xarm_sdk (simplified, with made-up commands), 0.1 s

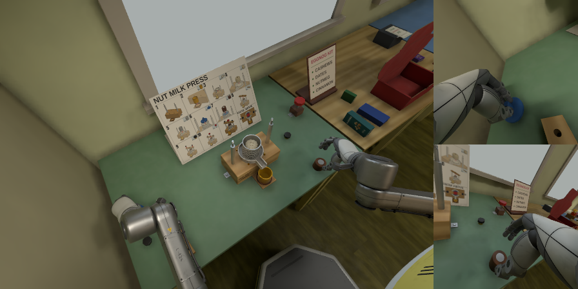R 436 -195 79, 28 10 -95, 76 -63 16, 68, tips 12 9 134, 26 93 135, 7 93 136, -11 43 71. L 608 515 38, 14 7 -99, -88 -45 -16, 7, tips 16 -36 134, 26 -59 135, 7 -60 135, -11 -43 65. Base. Camera 238 307 789, 53 -20 -83, -46 -89 -7
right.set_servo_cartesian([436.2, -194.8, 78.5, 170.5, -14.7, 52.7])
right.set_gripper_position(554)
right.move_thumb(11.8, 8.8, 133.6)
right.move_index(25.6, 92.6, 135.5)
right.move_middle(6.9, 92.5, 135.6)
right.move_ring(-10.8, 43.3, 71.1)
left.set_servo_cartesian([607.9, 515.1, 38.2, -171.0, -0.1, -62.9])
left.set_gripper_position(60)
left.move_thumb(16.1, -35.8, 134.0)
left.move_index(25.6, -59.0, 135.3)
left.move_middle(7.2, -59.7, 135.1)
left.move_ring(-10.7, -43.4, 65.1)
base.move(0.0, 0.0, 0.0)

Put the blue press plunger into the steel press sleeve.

right.set_servo_cartesian([436.1, -194.8, 78.6, 170.5, -14.7, 52.7])
right.set_gripper_position(557)
right.move_thumb(11.9, 8.7, 133.6)
right.move_index(26.1, 92.5, 135.4)
right.move_ring(-10.8, 43.3, 71.2)
left.set_servo_cartesian([599.9, 497.5, 62.8, -171.0, -0.1, -64.4])
left.set_gripper_position(0)
left.move_thumb(16.1, -44.7, 131.8)
left.move_index(24.3, -54.0, 133.8)
left.move_middle(6.9, -55.5, 133.2)
left.move_ring(-10.7, -44.4, 63.0)
base.move(-0.1, 0.1, 0.0)
